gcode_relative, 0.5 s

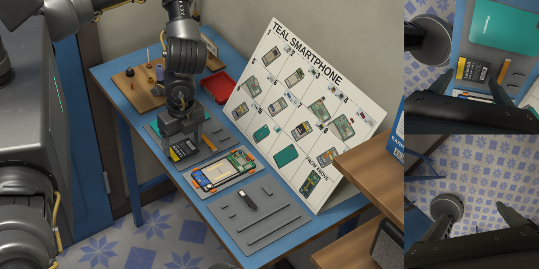R 372 -514 1059, 0 0 -100, 0 -100 0, 110. L 389 211 861, 0 0 -100, 93 36 0, 81. Base. Camera 260 -795 1939, 12 69 -72, 98 -19 -1

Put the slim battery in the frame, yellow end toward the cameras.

T2 G91 G1 X-1.0 Y3.7 Z-3.3 A-0.2 B-0.1 C0.0 S80.8
